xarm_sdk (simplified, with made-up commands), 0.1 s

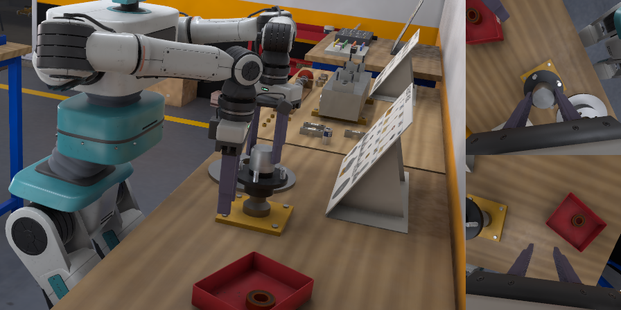R 431 -280 138, 0 0 -100, 18 -98 0, 52. L 432 -37 155, 0 0 -100, -94 33 -1, 57. Base. Camera 733 -1310 625, -26 90 -35, 94 31 10
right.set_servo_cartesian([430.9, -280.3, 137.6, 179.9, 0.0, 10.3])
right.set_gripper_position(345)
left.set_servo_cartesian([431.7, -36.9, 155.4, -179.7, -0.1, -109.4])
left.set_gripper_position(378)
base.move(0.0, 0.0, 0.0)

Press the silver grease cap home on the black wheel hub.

right.set_servo_cartesian([432.1, -280.4, 137.2, 180.0, 0.1, 10.3])
left.set_servo_cartesian([432.8, -35.9, 149.9, -179.9, 0.1, -109.3])
left.set_gripper_position(283)
base.move(0.2, 0.0, 0.0)
